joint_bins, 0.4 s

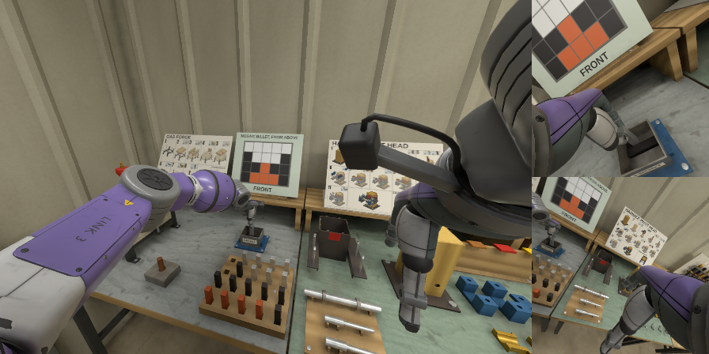R joints 151 29 -81 125 -93 98 -84, 409 -17 1103, 0 0 -100, 100 0 0, 96, tips 15 -12 123, 21 106 124, 4 106 125, -13 107 122. L joints -52 140 49 52 91 -32 41, 714 409 842, 4 2 -100, -95 -32 -4, 2, tips 14 -35 124, 16 -58 125, 6 -44 65, -10 -42 57. Torso joints 360. Base. Camera 188 46 1280, 82 46 -34, 49 -87 0

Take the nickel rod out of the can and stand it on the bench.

128 128 128 128 128 128 128 255 128 128 128 128 128 128 128 128 128 128 128 128 133 136 121 138 116 126 153 0 128 128 128 128 128 128 128 127 128 128 128 128 128 128 128 128
